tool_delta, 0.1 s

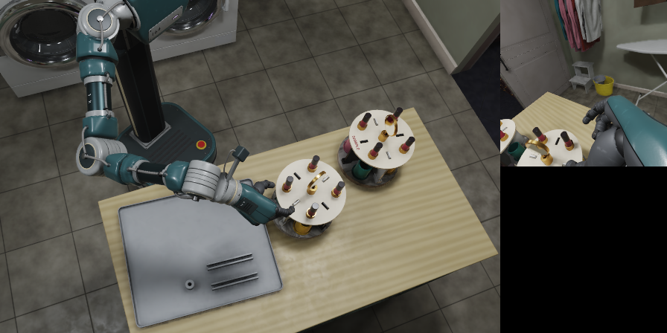R 142 1026 390, 58 68 45, 61 0 -79, 39, tips 15 9 124, 15 84 125, 6 43 74, -10 40 66, -22 39 60. Base. Camera 2175, 6 91 42, 100 -7 0

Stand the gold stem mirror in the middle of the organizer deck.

done
